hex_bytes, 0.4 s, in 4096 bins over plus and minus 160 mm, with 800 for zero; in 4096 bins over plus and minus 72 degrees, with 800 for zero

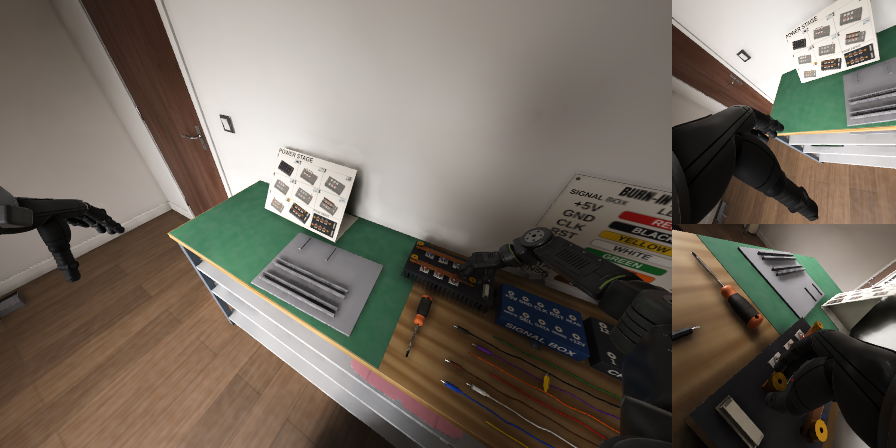R 424 582 414, 0 100 0, -94 0 34, 25, tips 12 21 105, 20 58 106, 5 58 105, -8 34 56, -18 33 50. L -377 259 241, 0 100 0, 13 0 -99, 81, tips 13 10 103, 18 -89 104, 3 -90 105, -11 -90 102, -24 -88 86. Base. Camera 663, 0 65 76, 100 0 0

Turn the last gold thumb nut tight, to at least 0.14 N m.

800800800800800800D6C7FE84C7FF80179E7F48007BC803800800800800800800800800800800800800000800800800800800800800800800800800800800800800800800800
